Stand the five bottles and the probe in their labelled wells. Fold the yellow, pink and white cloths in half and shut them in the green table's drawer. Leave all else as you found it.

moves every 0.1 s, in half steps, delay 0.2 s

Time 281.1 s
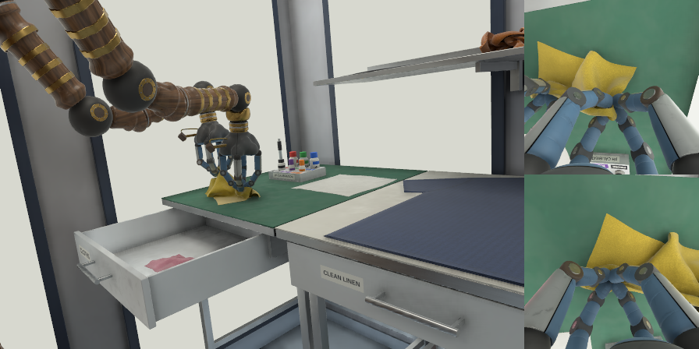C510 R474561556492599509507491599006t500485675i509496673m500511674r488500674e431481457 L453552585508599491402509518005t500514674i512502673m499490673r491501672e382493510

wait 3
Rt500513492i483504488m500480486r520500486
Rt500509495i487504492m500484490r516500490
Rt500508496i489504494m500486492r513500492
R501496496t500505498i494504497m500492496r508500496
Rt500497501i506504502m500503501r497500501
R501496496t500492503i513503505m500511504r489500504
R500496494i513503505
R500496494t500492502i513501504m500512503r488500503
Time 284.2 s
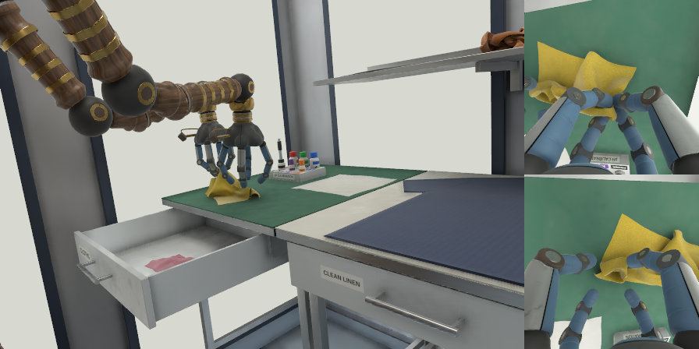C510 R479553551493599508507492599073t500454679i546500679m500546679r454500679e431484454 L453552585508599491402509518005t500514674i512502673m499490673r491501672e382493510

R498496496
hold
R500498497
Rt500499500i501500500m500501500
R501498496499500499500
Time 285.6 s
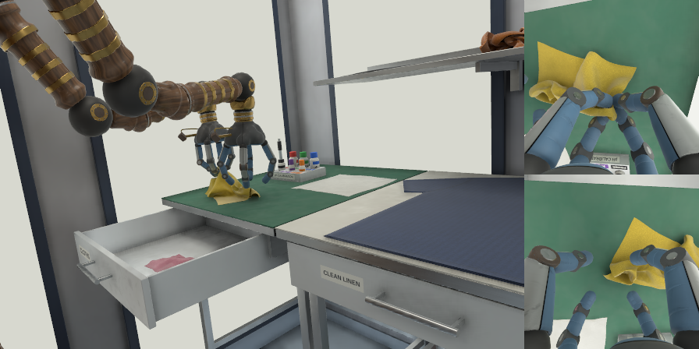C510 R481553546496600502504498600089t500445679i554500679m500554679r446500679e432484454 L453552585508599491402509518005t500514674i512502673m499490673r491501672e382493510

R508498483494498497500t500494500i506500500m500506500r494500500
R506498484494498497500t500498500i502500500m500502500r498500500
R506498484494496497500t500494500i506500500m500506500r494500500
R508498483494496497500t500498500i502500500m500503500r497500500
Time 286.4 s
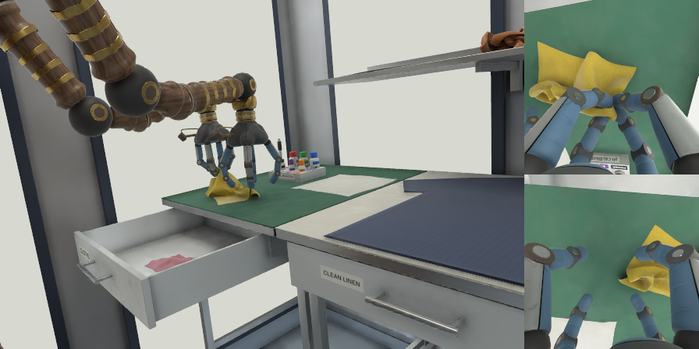C510 R485554540500600493500507600108t500436679i563500679m500564679r436500679e434484453 L453552585508599491402509518005t500514674i512502673m499490673r491501672e382493510

R500528492
R497528494
R498526496
R498520496
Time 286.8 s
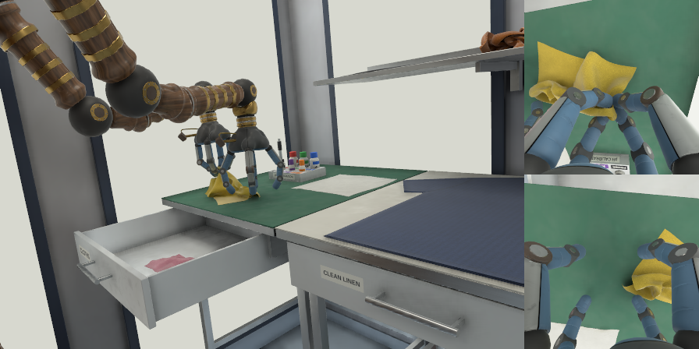C510 R485560538500600491499509600114t500433679i567500679m500566679r434500679e434484452 L453552585508599491402509518005t500514674i512502673m499490673r491501672e382493510

R498514496
R499508499
R499504499
R500502497
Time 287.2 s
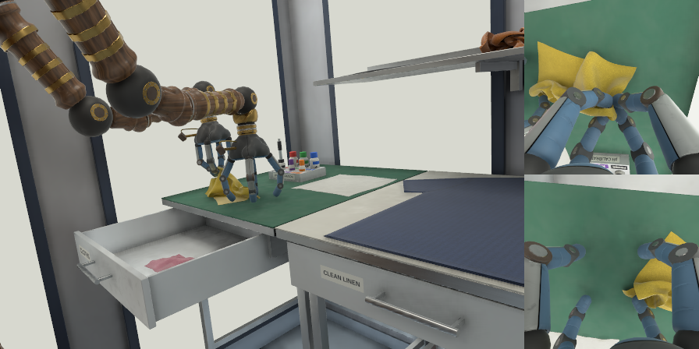C510 R485564538501600491499509600114t500433679i567500679m500567679r434500679e434484452 L453552585508599491402509518005t500514674i512502673m499490673r491501672e382493510

hold
Rm500501500
hold
hold
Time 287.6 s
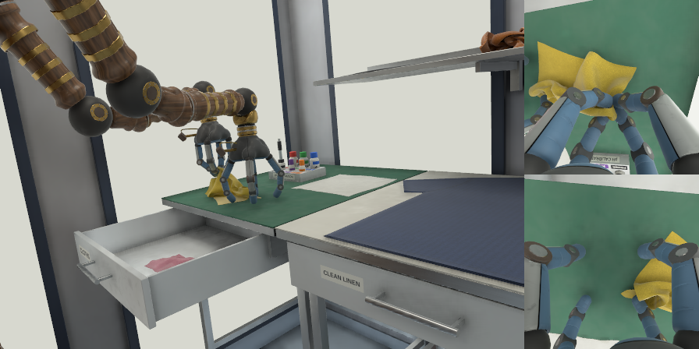C510 R485564538501600492499508600114t500433679i567500679m500567679r434500679e434484452 L453552585508599491402509518005t500514674i512502673m499490673r491501672e382493510

R507500498
R515500498m499501501
R520500496
R520500496m498502501
R520500496
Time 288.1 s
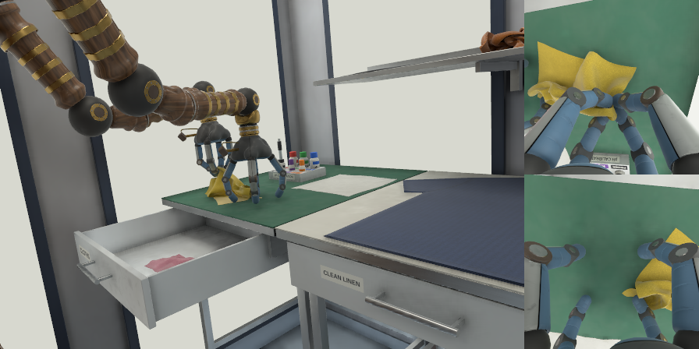C510 R487564538500600492498508600114t500433679i567500679m501566679r434500679e436483453 L453552585508599491402509518005t500514674i512502673m499490673r491501672e382493510

R520500496
R520500496m497501500
R521500498m496501500
R521500498
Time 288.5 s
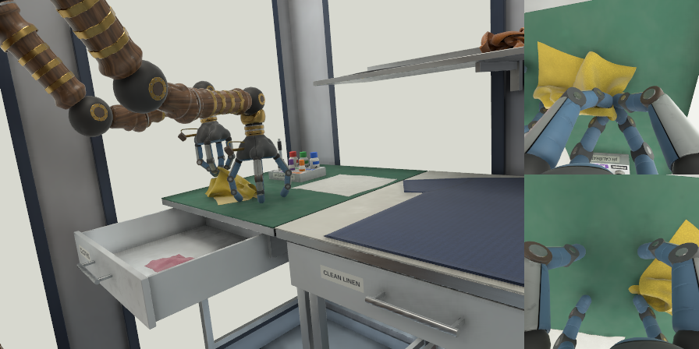C510 R491565538500600492498508600115t500433679i567500679m502568679r434500679e438482454 L453552585508599491402509518005t500514674i512502673m499490673r491501672e382493510

R521500498m495501500
R518500498m495500500
R518498498m497500500
R520498496
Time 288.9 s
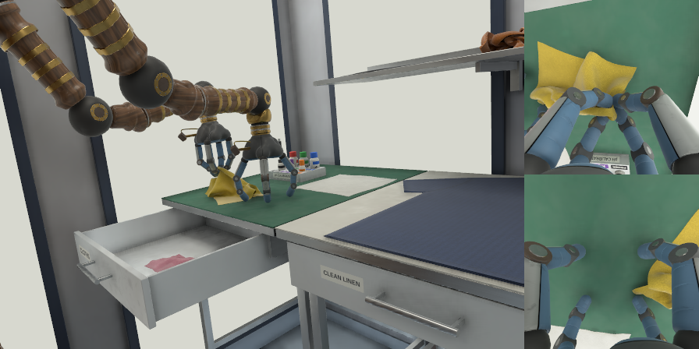C510 R496565539500600492498508600115t500433679i567500679m500568679r434500679e441480456 L453552585508599491402509518005t500514674i512502673m499490673r491501672e382493510

R518498498m499500500
R518500498
R517500497m500500501
R511498497
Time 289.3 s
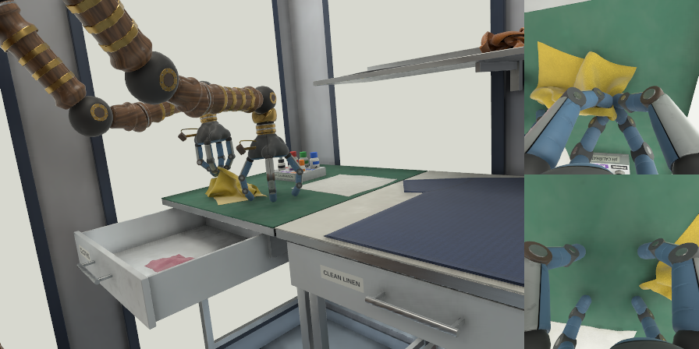C510 R500565539500600492498508600115t500433679i567500679m499567678r434500679e444477457 L453552585508599491402509518005t500514674i512502673m499490673r491501672e382493510

hold
hold
hold
R497494497t500499500i501500500m498502500r498500500
R496488496499502499500t500497500i503500500m498503500r497500500
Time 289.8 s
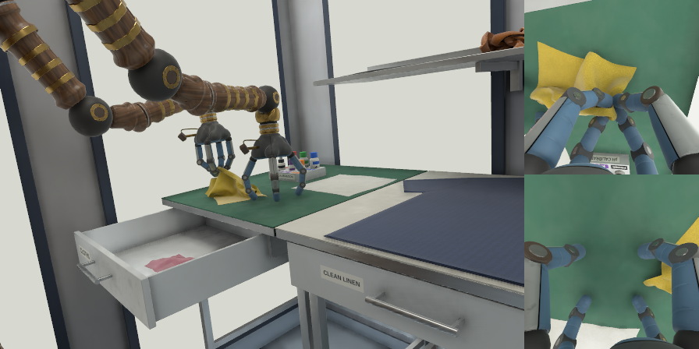C510 R502565539500600492498508600114t500433679i567500679m500567679r434500679e445477458 L453552585508599491402509518005t500514674i512502673m499490673r491501672e382493510

R493480496m500503500r497500500
R488474495500502500500m501502500r497500500e489498506
R484474494t500497500i504500500m501503500r496500500e486502503
R480478492i503500500
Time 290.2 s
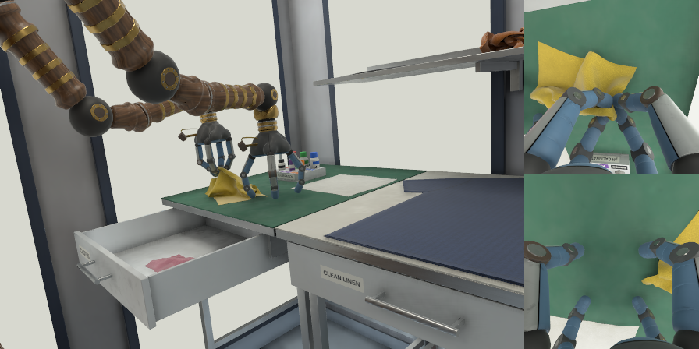C510 R500561539501600492500508600120t500430679i569500679m499570679r431500679e443478457 L453552585508599491402509518005t500514674i512502673m499490673r491501672e382493510

R475486488t500495500i505500500m501505500r495500500
R473490488t500498500i502500500m501503500r498500500
R473494488t500495500i505500500m500505500r495500500
R471498487t500497500i503500500m500503500r497500500
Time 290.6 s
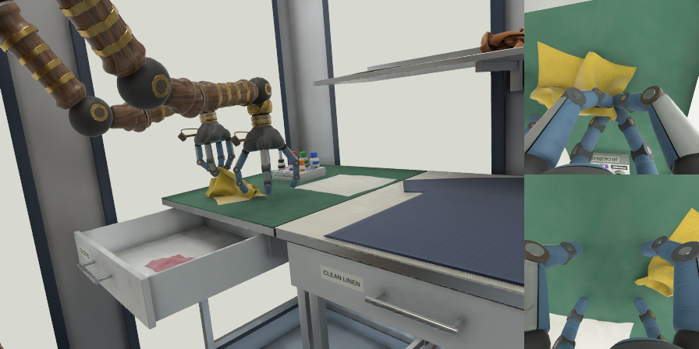C510 R495558537501600492500508600128t500426679i574500679m500574679r426500679e438482454 L453552585508599491402509518005t500514674i512502673m499490673r491501672e382493510

R474502490t500495500i505500500m500505500r495500500
R480508489
R486514492500502500500
R491518495
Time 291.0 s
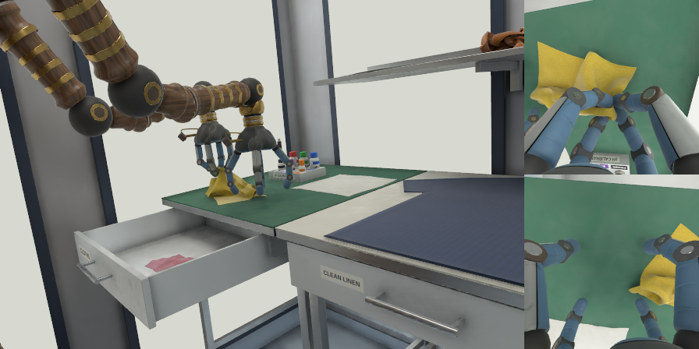C510 R490558535501600491500509600138t500421679i578500679m500578679r422500679e435485451 L453552585508599491402509518005t500514674i512502673m499490673r491501672e382493510

R494518495
R497518494
R498514496
R500508497
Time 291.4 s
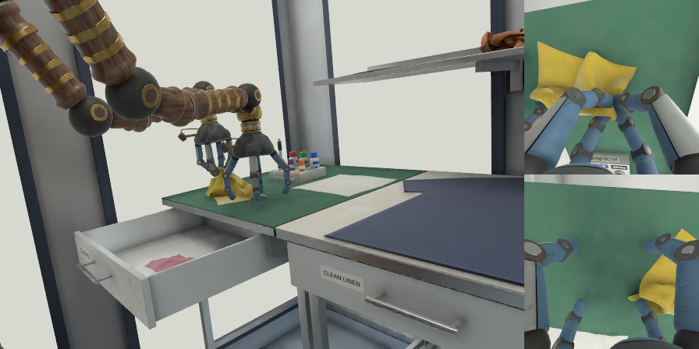C510 R488563535501600491501509600139t500421679i579500679m500579679r421500679e434486451 L453552585508599491402509518005t500514674i512502673m499490673r491501672e382493510

R500504497
R500502497
R500502497
hold
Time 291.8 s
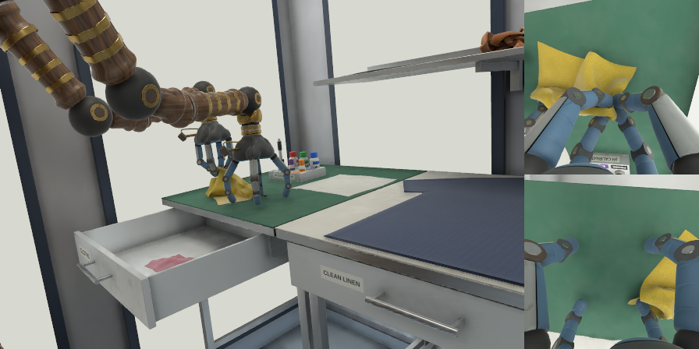C510 R488564535501600492501508600138t500421679i579500679m500578679r421500679e434486450 L453552585508599491402509518005t500514674i512502673m499490673r491501672e382493510

Rm500501500
Rm500502499
hold
R504500501
R509500508
R509500511
R510500512m498504501
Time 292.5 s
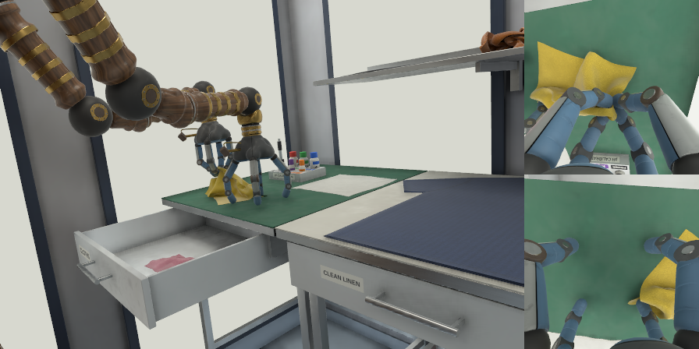C510 R489564535501600492501508600138t500421679i579500679m501578678r421500679e435484452 L453552585508599491402509518005t500514674i512502673m499490673r491501672e383493510

R510500512m497505501
R510500512
R510500512m496507501
R510500512m497507501
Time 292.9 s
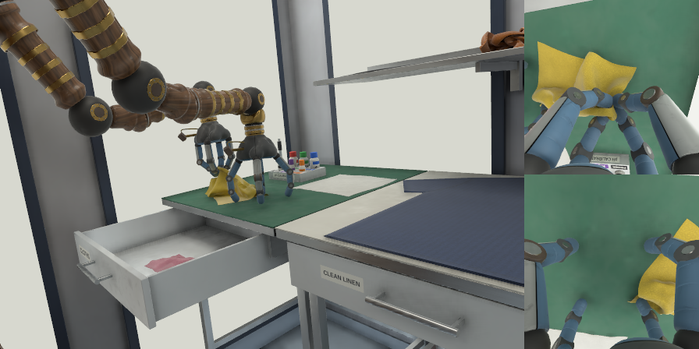C510 R491564539501600492500508600135t500421679i579500679m502576678r421500679e438481455 L453552585508599491402509518005t500514674i512502673m499490673r491501672e383493510

R510500512m497508501
R510500512m496509500
R509500511
R509500514m496509500
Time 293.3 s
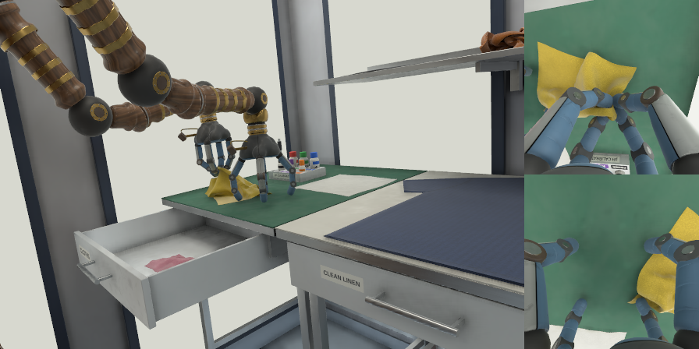C510 R493564542501600492500508600137t500421679i579500679m501577679r421500679e440478458 L453552585508599491402509518005t500514674i512502673m499490673r491501672e383493510

R509500514m497508500
R508500512
R508500512
R509500511
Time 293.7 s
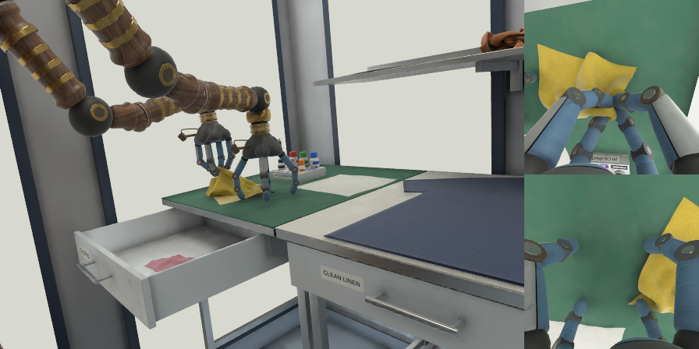C510 R495564545501600492500508600139t500421679i579500679m499579679r421500679e443473462 L453552585508599491402509518005t500514674i512502673m499490673r491501672e383493510

R506500505
Rm499507499
hold
hold
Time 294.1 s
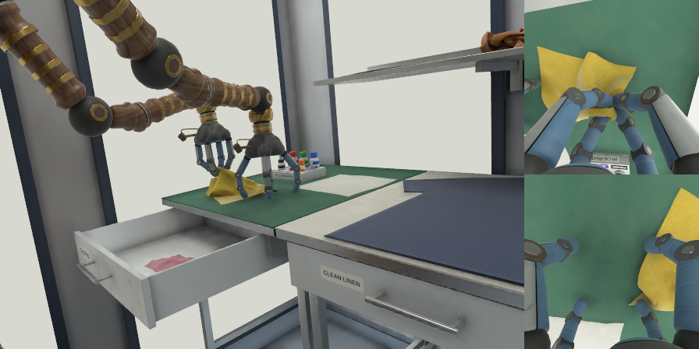C510 R497564548501600492500508600140t500421679i579500679m499580679r421500679e445470464 L453552585508599491402509518005t500514674i512502673m499490673r491501672e383493510

Rm499505500
Rm499504500 L500498497
Rm499503500
hold
R499496499m500502500
R499490499t500501500i498500500m500498501r502500500
R498482496t500505500i493500500m501492501r507500500
R498476496t500503500i498500500m501495500r502500500
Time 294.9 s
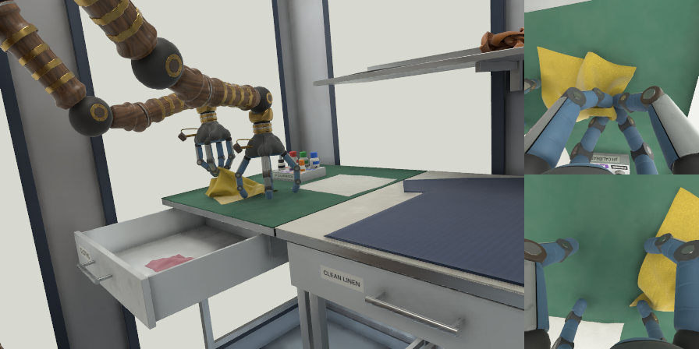C510 R497564548501600492501508600142t500421679i579500679m499582679r421500679e445470465 L453552585508599491402509518005t500514674i512502673m499490673r491501672e382493510

R497476497i497500500r503500500
R496478499500502500500t500508499i488500499m500489499r512500499
R493484499500504500500t500501500i498500500m500498500r502500500
R492488500503506500500t500508499i490500499m500489499r510500499
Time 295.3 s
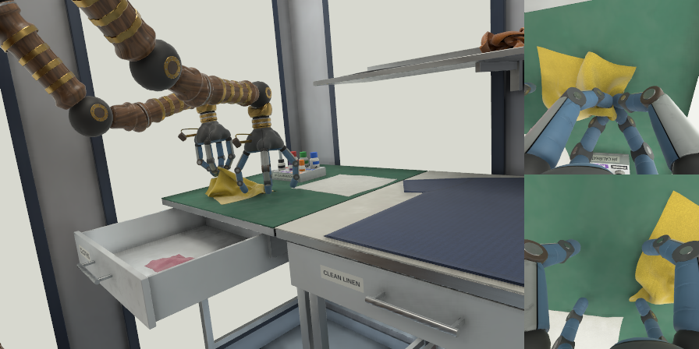C510 R496559548501600492501508600129t500426679i572500679m500575679r428500679e444471464 L453552585508599491402509518005t500514674i512502673m499490673r491501672e382493510

R490492502503508500500t500501500i503500500m500500501r497500500
R489494503503508500500i499500500m500499500r501500500
R489494503503508500500t500501500i502500500m500501500r498500500
R489494503503508500500t500501500i499500500m500499500r501500500
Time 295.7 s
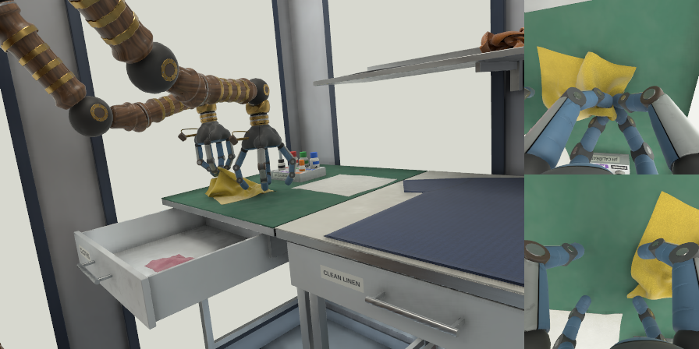C510 R494558549501600493507507600120t500430678i568500679m500569679r431500678e442472464 L453552585508599491402509518005t500514674i512502673m499490673r491501672e382493510

R490494505504508498500t500506500i491500499m500491499r509500499
R489494503504508498500t500502500i498500500m500498500r502500500
R489496503503508500500t500505500i497500500m500496500r503500500
R489496503503506500500t500507499i491500499m500491499r508500499
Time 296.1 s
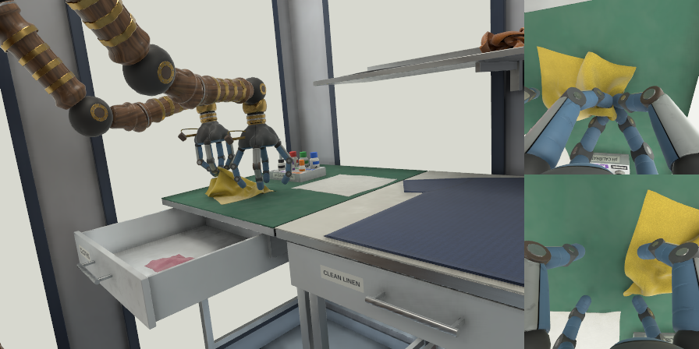C510 R492557551501600496513504599111t500434678i564500678m500565678r436500678e440474463 L453552585508599491402509518005t500514674i512502673m499490673r491501672e382493510

R489494503503506500500t500501500i498500500m500498500r502500500
R489494503503508500500t500504501i497500501m500496501r504500501
R490494502501508499500t500504500i495500500m500495500r505500500
R492496500501504499500t500510498i486500497m500485497r514500497
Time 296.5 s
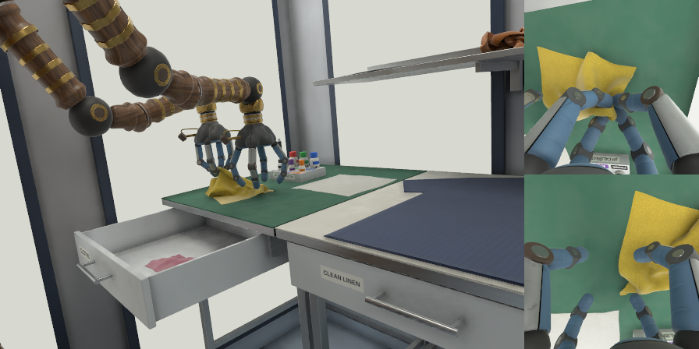C510 R490556552501600497518502598103t500438678i560500678m500561679r440500678e438474463 L453552585508599491402509518005t500514674i512502673m499490673r491501672e382493510

R494496500503502500500t500502500i499500500m500499500r501500500
hold
R499498499500502500500
hold
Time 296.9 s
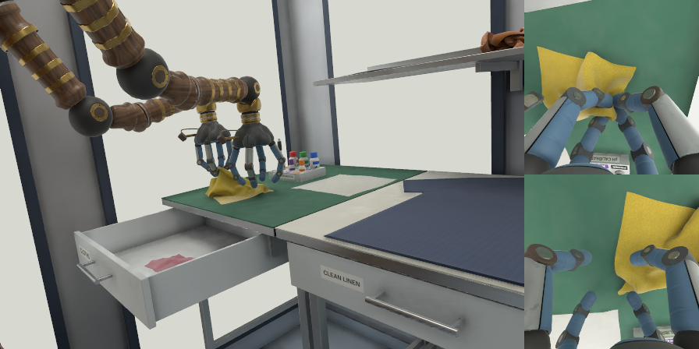C510 R488556553501600499521501598092t500443678i555500678m500555678r445500678e437475462 L453552585508599491402509518005t500514674i512502673m499490673r491501672e382493510

R500498497
hold
R498498496
R497500497
R494504500t500501500i499500500m500498500r501500500
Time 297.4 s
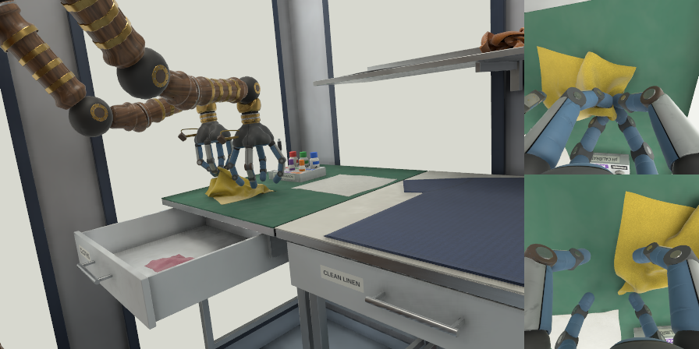C510 R488556553502600498522502598095t500443679i557500679m500557679r443500678e437475463 L453552585508599491402509518005t500514674i512502673m499490673r491501672e382493510

R493506502t500506499i492500499m500492499r508500499
R490508502t500504500i496500500m500496500r504500500
R487510502500502500500t500506499i491500498m500491498r509500498
R490514502t500500501i500500501m500499501r500500501
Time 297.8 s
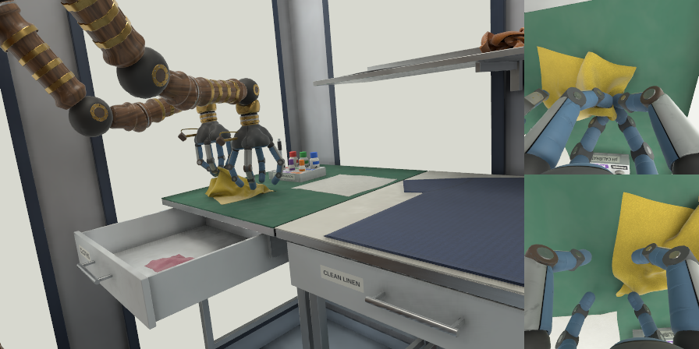C510 R487558554502600498521502598086t500447678i553500678m500552678r448500678e437474463 L453552585508599491402509518005t500514674i512502673m499490673r491501672e382493510

R493516502t500502500i496500500m500496500r503500500
R496516499t500500501i502500501m500503501r498500501
R497516497
R497516497
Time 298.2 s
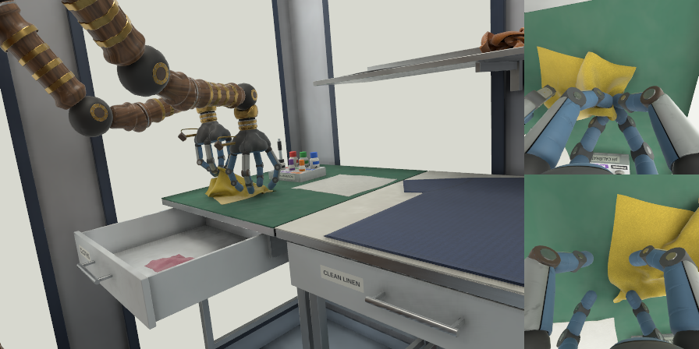C510 R485561555501600498522502597081t500449679i550500678m500549678r450500678e437473464 L453552585508599491402509518005t500514674i512502673m499490673r491501672e382493510

R498512496m500501500
R500510497
R500508497
R500504497
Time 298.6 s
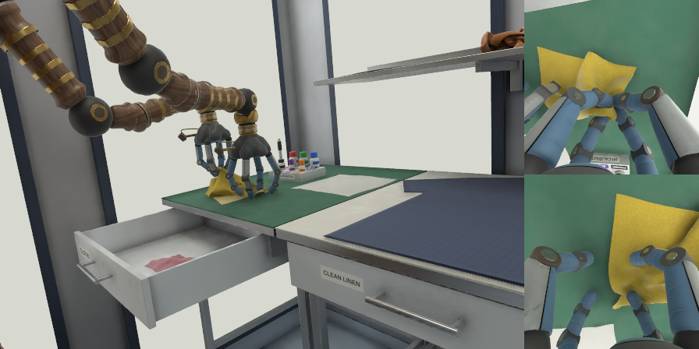C510 R485565555501600498522502597084t500448679i551500679m500552679r449500678e438472465 L453552585508599491402509518005t500514674i512502673m499490673r491501672e382493510

hold
R498500496
hold
R498500496500502500500
Rm500501501
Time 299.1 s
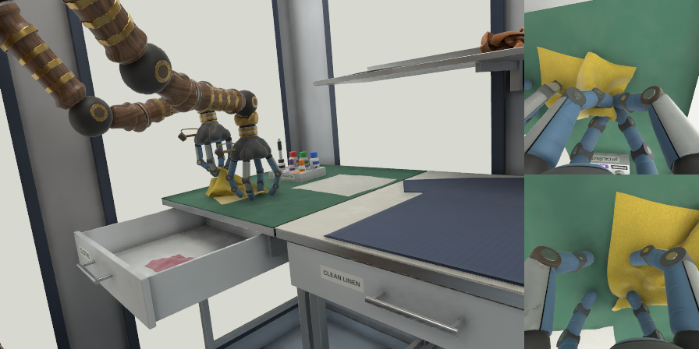C510 R485566555501600498522501597083t500449679i551500678m500551678r449500678e438472465 L453552585508599491402509518005t500514674i512502673m499490673r491501672e382493510

Ri501501501
Rt500502499i499501500m500499500r501500500
R499500499t500505499i494501499m500494499r506500499
Rt500503500i497501500m500497500r503500500
R499500499t500505499i492500498m500492498r507500498
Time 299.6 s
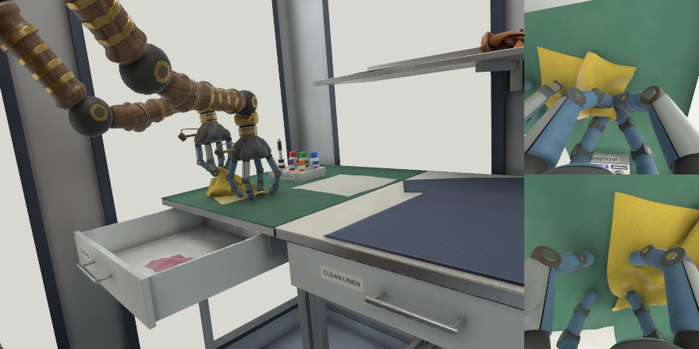C510 R485566555501600498523501597080t500451678i550500678m500550678r450500678e438472465 L453552585508599491402509518005t500514674i512502673m499490673r491501672e382493510

R497500497t500501501i499500501m500499501r500500501
R497498497t500502500i497500500m500497500r502500500
R497498497t500508498i489501497m500489497r511500497
R497500500t500502500i498501501m500498501r503500501
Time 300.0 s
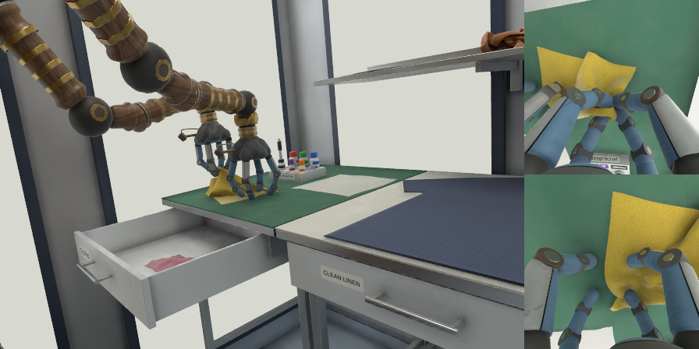C510 R485566556501600498523502597072t500454679i545499678m500546678r454500678e438471465 L453552585508599491402509518005t500514674i512502673m499490673r491501672e382493510

R497498500t500504499i494500499m500494499r505500499
Rt500499501i503500502m500502502r497500502
R496498499i500500501m501500500r501500500
Rt500505499i492500498m501492498r508500498
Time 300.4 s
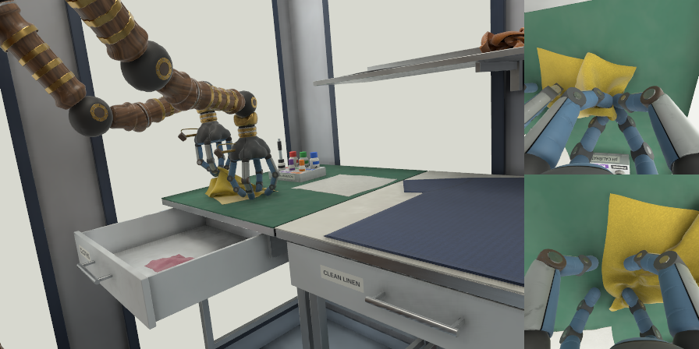C510 R484566556501600498523502597061t500459678i539500677m499539678r460500677e439471466 L453552585508599491402509518005t500514674i512502673m499490673r491501672e382493510

R497498500t500501501i501501501m501500501r500500501
Rt500503501i500501502m500500502r501500502
R499496499t500504499i495501499m500496499r505500499
R497498500t500513495i482501493m500482493r519500492
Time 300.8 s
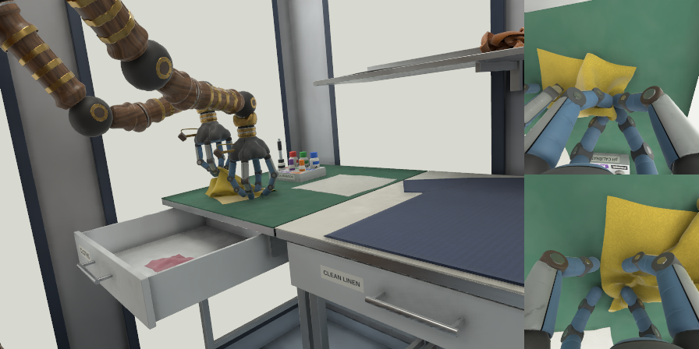C510 R484566557501600498523502597057t500460679i537499678m500537678r461500678e439470467 L453552585508599491402509518005t500514674i512502673m499490673r491501672e382493510

Rt500515493i478500490m500478490r523500490
R499496499t500517492i475500487m500475487r524500487
R497498497t500494505i510500507m500509507r490500507
R496498499t500488507i516500510m500516510r484500510
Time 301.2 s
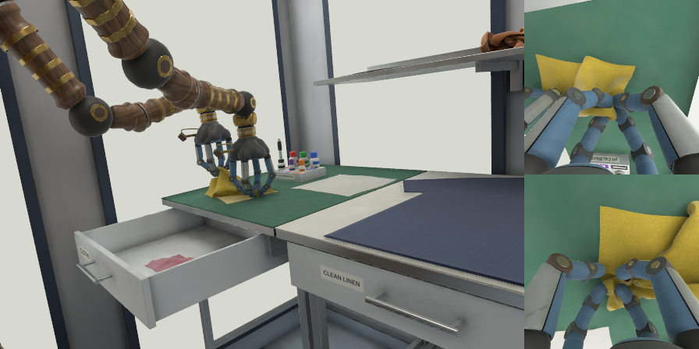C510 R484566558501600498523502597018t500478671i515500668m500515669r484500669e439469467 L453552585508599491402509518005t500514674i512502673m499490673r491501672e382493510

Rt500497503i504500504m500503504r497501504
Rt500512494i483500491m500483491r518501491
Rt500510496i485500493m500485493r515500493
Rt500494504i512500505m500512505r488500505
